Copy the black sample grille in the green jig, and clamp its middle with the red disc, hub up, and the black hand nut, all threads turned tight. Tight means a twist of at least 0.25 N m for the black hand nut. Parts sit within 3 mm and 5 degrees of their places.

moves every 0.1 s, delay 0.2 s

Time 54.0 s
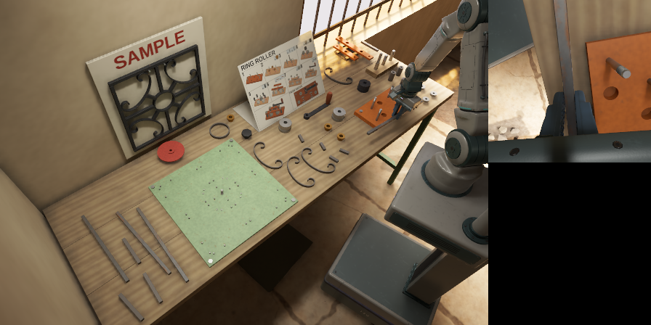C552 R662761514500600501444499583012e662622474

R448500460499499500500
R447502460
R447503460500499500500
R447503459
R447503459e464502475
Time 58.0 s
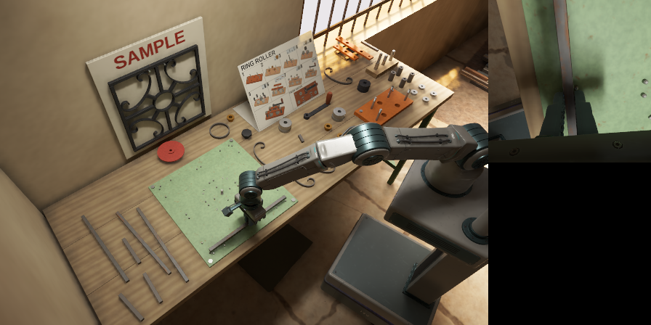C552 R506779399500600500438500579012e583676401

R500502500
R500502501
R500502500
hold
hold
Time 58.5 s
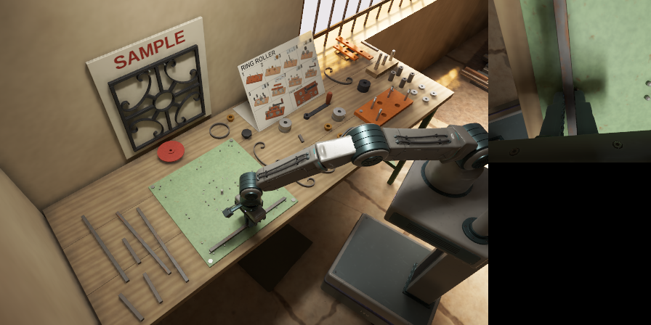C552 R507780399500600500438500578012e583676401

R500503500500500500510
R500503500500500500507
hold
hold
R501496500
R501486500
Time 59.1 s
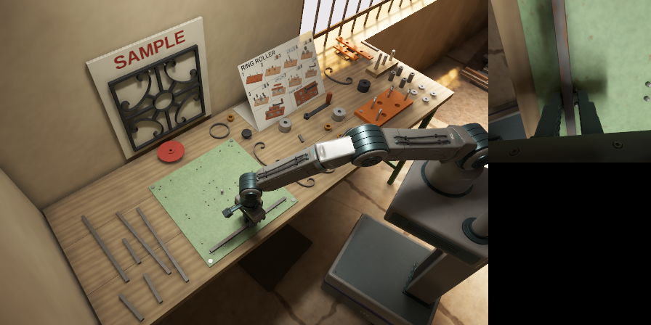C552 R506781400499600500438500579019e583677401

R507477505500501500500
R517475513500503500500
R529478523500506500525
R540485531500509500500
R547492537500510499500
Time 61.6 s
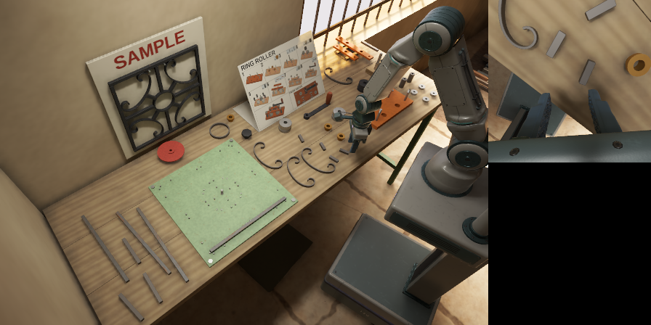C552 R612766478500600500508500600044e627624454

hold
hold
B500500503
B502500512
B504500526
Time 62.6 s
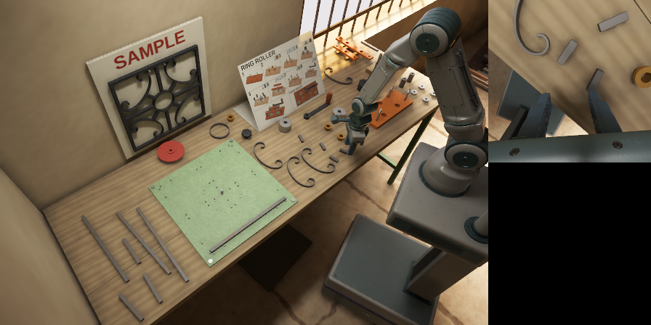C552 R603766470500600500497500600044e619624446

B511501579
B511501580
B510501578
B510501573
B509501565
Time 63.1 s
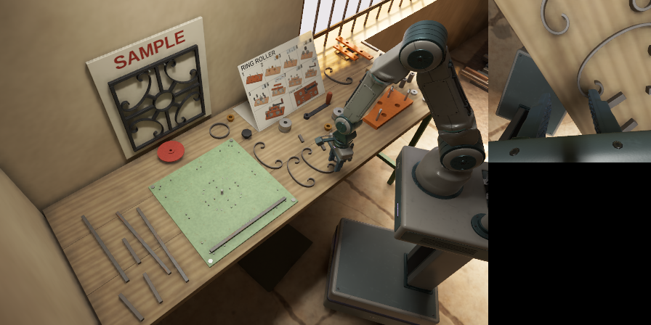C552 R586766448500600500469500595044e607624429

B508501555
B506500543
B504500530
B502500516
R500500501 B503500508
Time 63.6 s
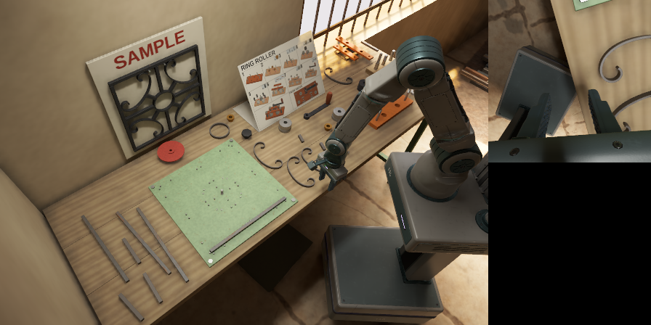C552 R577766429500600500450500587044e602624416

R500500501500501500500 B509500510
B520501520
B531501533
B541502542
B549502551
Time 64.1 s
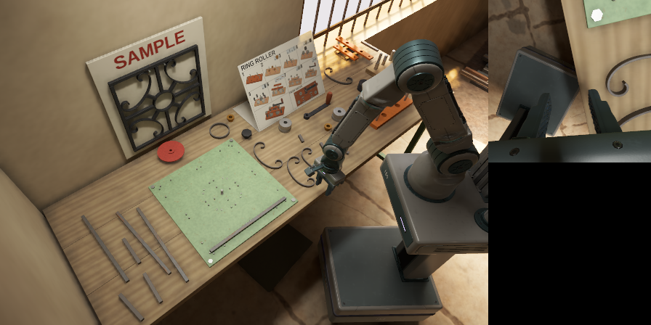C552 R571766424500600500446500584044e595624412

R500500499 B557503560
B563504566
R500500499500499500500 B568505572
B570505574
B571505574
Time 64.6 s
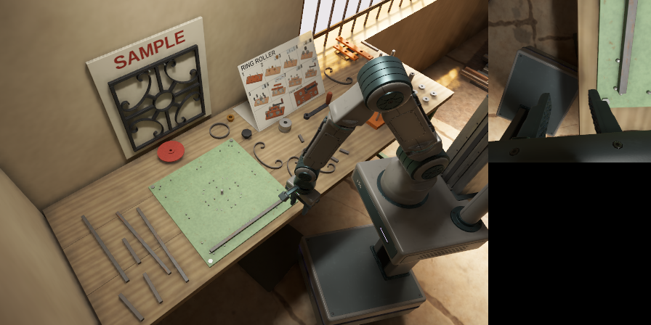C552 R543766399500600500430500571044e568624391

B571505573
B569505572
B564505568
B558504561
B551503552
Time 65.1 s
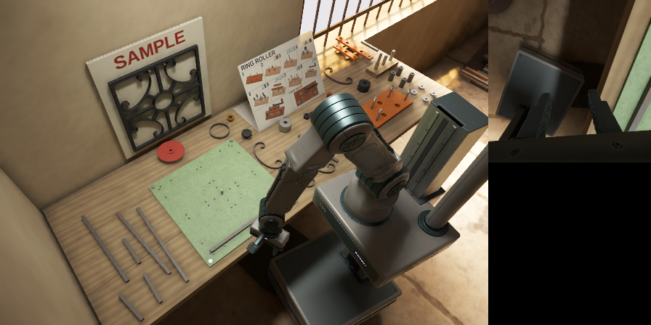C552 R516766361500600500413500549044e543624360

B543502543
B534502535
R500499501 B524501525
B513501513
R500499502500501500500
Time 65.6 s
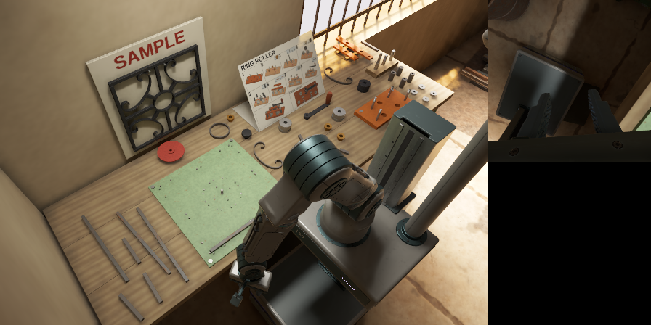C552 R505766332500600500406500534044e532624339

hold
hold
hold
hold
R500500500
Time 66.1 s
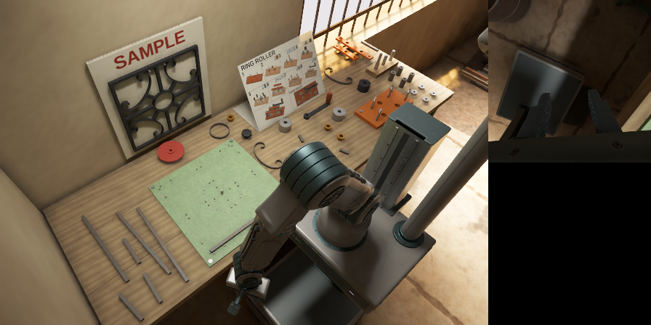C552 R504766331500600500406500534044e531624338

hold
hold
hold
R493500503500506500500 B500500500
R485500506500512500500
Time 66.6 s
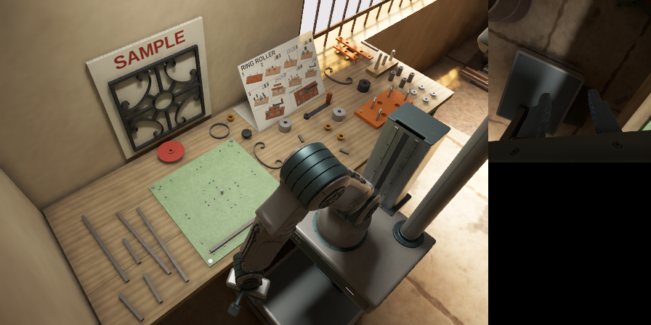C552 R504766331500600500406500533044e532624338

R473500511500522500500
R464501515500529500500
R458501518500534500500
R456500519500536500500
R455500519500537500500
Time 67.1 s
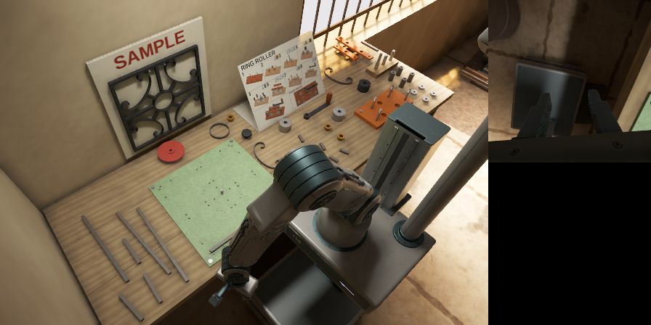C552 R492766336500600500423500563044e526627338

R455501519500538500500
R455501519500538500500
R455500519500537500500e482521489
R455500518500537500500
R455501518500537501500
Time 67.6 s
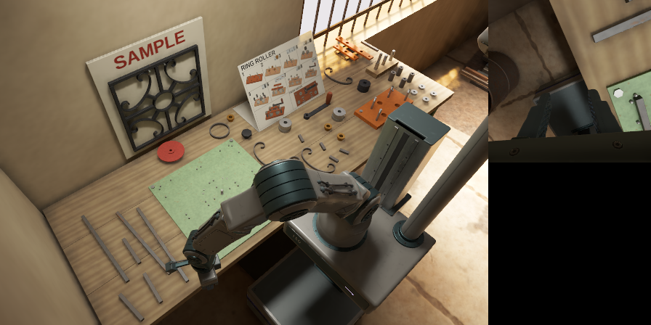C552 R469766346501600500480501598044e517636335

R455501519501537500500
R455500520500536500500
R457501518500535500500
R460501517500533501500
R469500513500526501500
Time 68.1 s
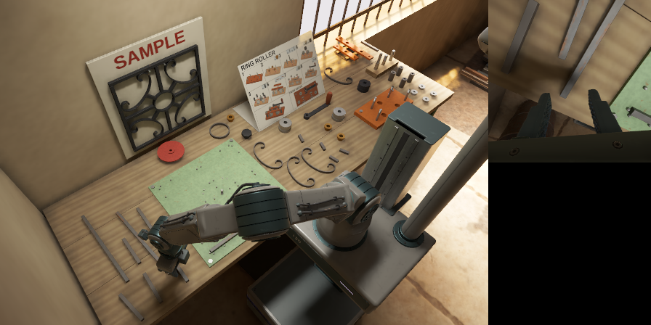C552 R446767356500600500544500590044e505650333

R479500509500518500500
R490500504500509500500
hold
R500500500
hold
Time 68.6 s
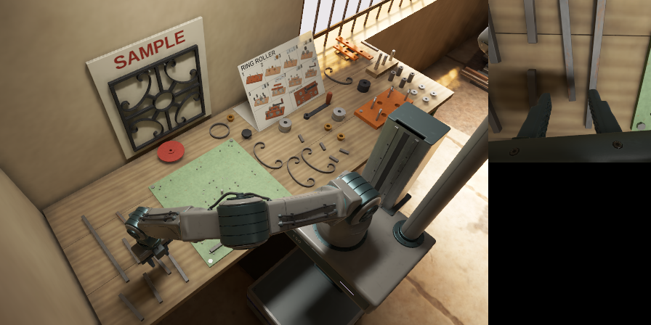C552 R434767361500600500572500569044e500657333

R499501501500500500480
R495502506
R488504513
R479507522e484518513
R472509529
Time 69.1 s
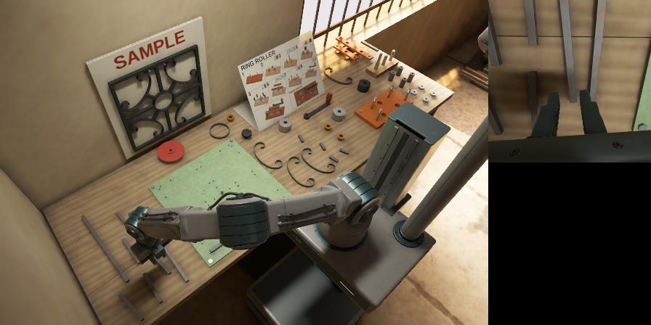C552 R433767363500600500572500570024e499658335

R469511533
R468512533
R472513529
R477515523
R486516514
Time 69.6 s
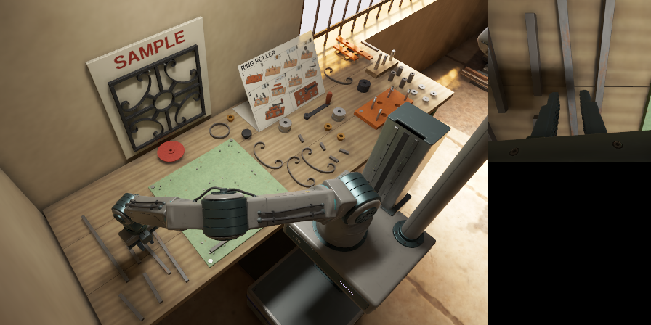C552 R418773378501600500572500570024e488672348

R494517507501500501500
R499515502
R500511500
R500507500
R500504499
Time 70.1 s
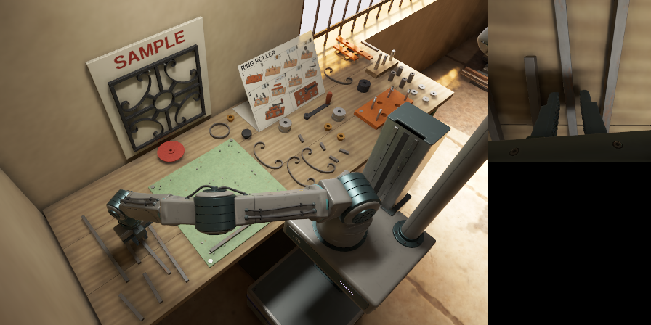C552 R413781384500600501572500570024e484679352

R500502499
hold
hold
hold
R500500500500500500476
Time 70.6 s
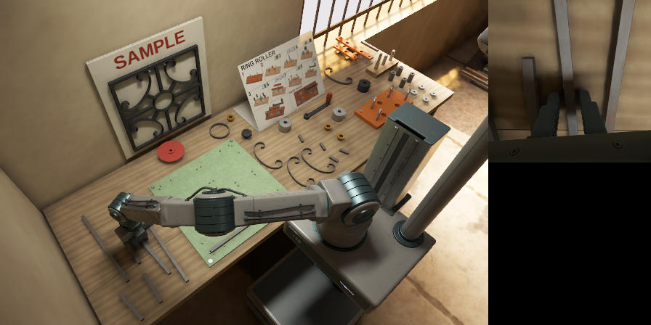C552 R413782383500600500572500570024e484680352

hold
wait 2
R500495500
R500486500
R504476503
R513471509500501500500e508475496
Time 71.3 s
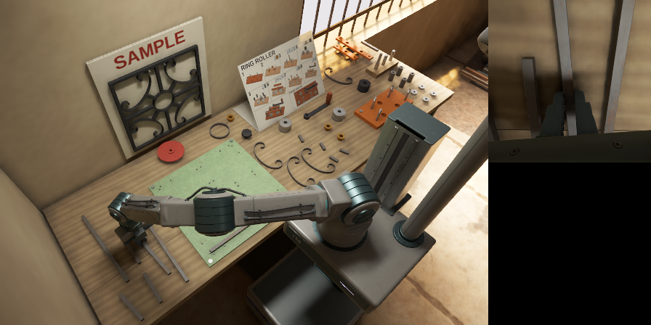C552 R413782383500600500572500570012e484679352

R525472517500502500500e511468496
R536479525500503500500e512466499
R544488531500504500500e512467504
R548495534500504499500e510472508
R547501533500504499500e508477512
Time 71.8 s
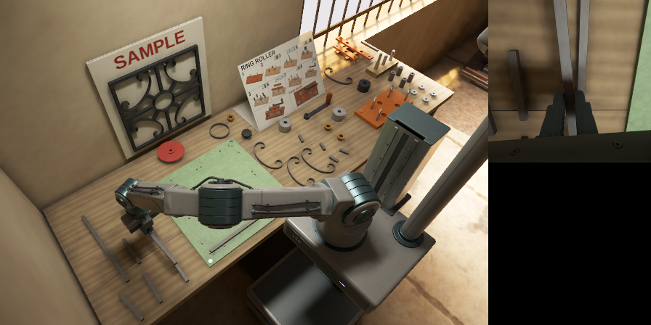C552 R425770391499600500574500567012e490663351

R544505531500504500500e505482514
R535510524500503500500
R522513515
R509512507
R503506502
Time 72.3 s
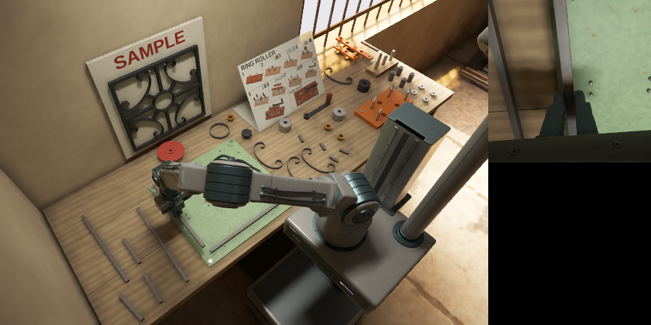C552 R446772406499600500578500563012e492655358

hold
hold
hold
R502502500500501500500
R503505500
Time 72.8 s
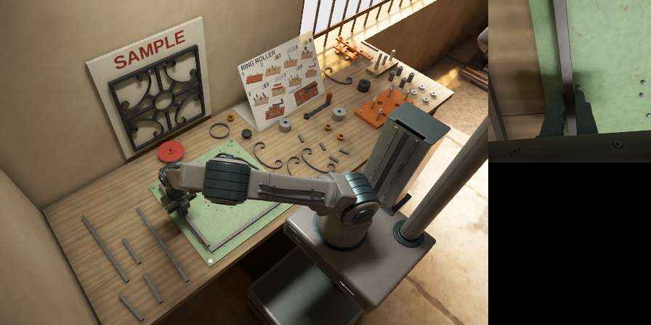C552 R448775407500600501578500563012e492656358

R503507500
R501506500
R500505500
R500504500
R500503500
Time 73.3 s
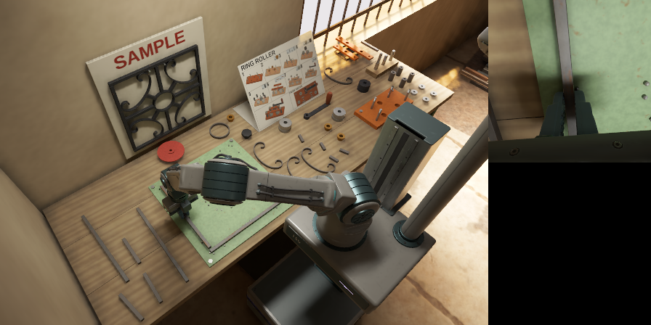C552 R449779407500600501578500562012e491658359

R501502500
R501500498
R502499497
R502499497
R502500498
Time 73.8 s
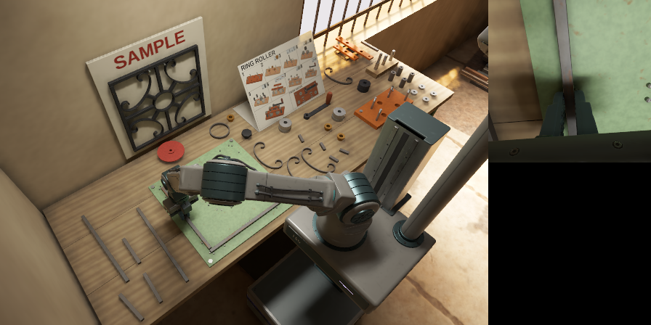C552 R449780406500600501578500562012e490658359

hold
hold
R501500499500500499510
R501500499500500500507
R501500500500500500500
hold
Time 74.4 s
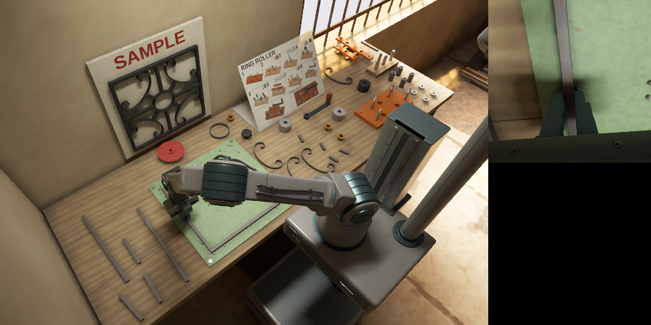C552 R449780406500600501578499562022e490658358

R500495501
R500487500
R502480506
R505477516
R507479531500500500540
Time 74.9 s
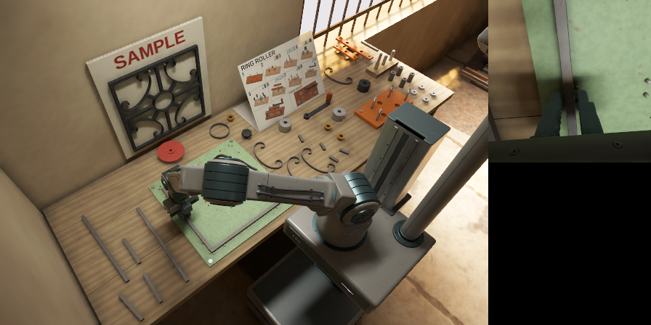C552 R450777406500600501578500562019e492655358

R511485544500500500540
R513492554500500500540e496500533
R514497559500500500540e495505537
R515499560500500500540e495507540
R515499560e497507541
